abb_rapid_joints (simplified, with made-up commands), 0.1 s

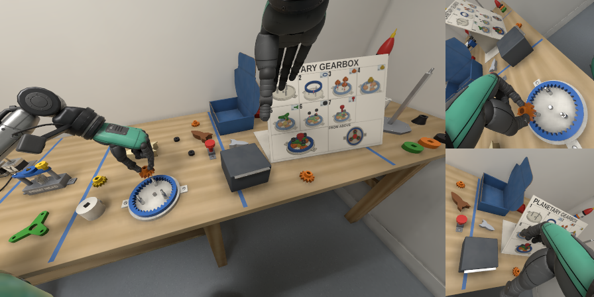R joints 134 24 -80 105 -96 98 -100, 472 20 276, 0 0 -100, 100 0 0, 96, tips 15 -12 123, 21 106 124, 4 106 125, -13 107 122, -28 104 102. L joints -1 70 34 122 105 -85 -36, 411 321 93, -1 0 -100, -48 88 1, 6, tips 15 -31 124, 16 -60 125, 7 -44 65, -10 -42 58, -21 -41 53. Torso joints 142. Base. Camera 204 24 386, 72 23 -66, 25 -97 -7
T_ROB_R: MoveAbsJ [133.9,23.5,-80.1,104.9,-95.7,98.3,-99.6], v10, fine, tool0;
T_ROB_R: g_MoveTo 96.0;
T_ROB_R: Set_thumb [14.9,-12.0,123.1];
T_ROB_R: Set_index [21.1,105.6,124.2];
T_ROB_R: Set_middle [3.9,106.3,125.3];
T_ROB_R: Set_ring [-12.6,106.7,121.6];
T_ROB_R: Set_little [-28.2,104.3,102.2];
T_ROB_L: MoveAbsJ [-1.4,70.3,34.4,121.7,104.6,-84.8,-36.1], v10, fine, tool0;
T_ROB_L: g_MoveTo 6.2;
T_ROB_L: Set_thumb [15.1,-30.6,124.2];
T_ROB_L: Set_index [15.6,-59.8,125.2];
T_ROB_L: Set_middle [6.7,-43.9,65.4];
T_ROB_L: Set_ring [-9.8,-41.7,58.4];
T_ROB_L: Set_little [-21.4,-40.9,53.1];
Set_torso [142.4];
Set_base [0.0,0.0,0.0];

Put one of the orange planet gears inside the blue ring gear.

T_ROB_L: MoveAbsJ [-1.6,69.3,34.0,122.5,104.3,-84.2,-37.7], v40, fine, tool0;
T_ROB_L: g_MoveTo 0.0;
T_ROB_L: Set_thumb [15.3,-35.5,123.0];
T_ROB_L: Set_index [15.7,-54.4,123.5];
T_ROB_L: Set_middle [6.6,-43.9,65.5];
T_ROB_L: Set_ring [-9.8,-41.4,59.2];
T_ROB_L: Set_little [-20.8,-41.0,53.4];
Set_base [0.0,-0.2,0.0];
